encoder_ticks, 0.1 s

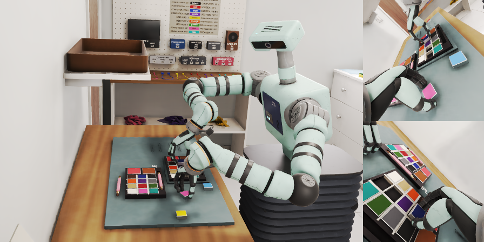R joints 98 25 -77 101 84 -106 132, 502 80 43, -5 6 -100, 100 1 -5, 27, tips 13 18 105, 18 58 105, 3 57 105. L joints 36 63 -9 102 117 -92 -9, 516 299 30, 0 0 -100, -45 89 0, 37, tips 13 -14 105, 17 -64 106, 3 -63 105. Torso joints 150. Base. Camera 712 1386 626, -15 -94 -31, -99 14 5
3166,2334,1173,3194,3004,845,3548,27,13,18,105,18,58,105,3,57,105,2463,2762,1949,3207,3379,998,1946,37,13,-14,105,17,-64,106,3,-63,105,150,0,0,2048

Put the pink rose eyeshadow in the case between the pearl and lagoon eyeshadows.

3165,2332,1169,3194,2999,843,3552,12,13,23,104,18,56,105,3,55,105,2458,2762,1950,3207,3378,999,1943,28,13,-18,105,17,-58,106,3,-58,105,150,0,0,2048
